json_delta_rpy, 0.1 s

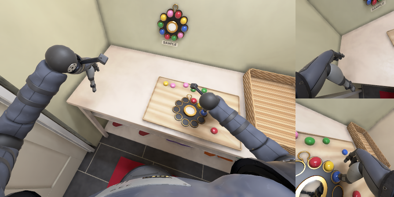R 428 -392 848, 3 -7 -100, 39 -92 8, 27, tips 15 18 125, 14 76 126, 6 44 69, -10 42 61, -21 39 55. L 536 169 1047, 0 0 -100, -100 0 0, 96, tips 15 12 123, 21 -106 124, 4 -106 125, -13 -107 122, -28 -104 102. Camera 120 -9 1480, 55 -7 -83, -13 -99 0

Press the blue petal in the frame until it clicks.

{"right": {"position": {"x": 0.2, "y": 0.2, "z": -4.7}, "rotation": {"roll": -0.1, "pitch": 0.1, "yaw": 0.0}, "middle": {"middle_x": 0.1, "middle_y": -0.4, "middle_z": 1.2}, "ring": {"ring_x": 0.0, "ring_y": 0.6, "ring_z": 1.4}}}
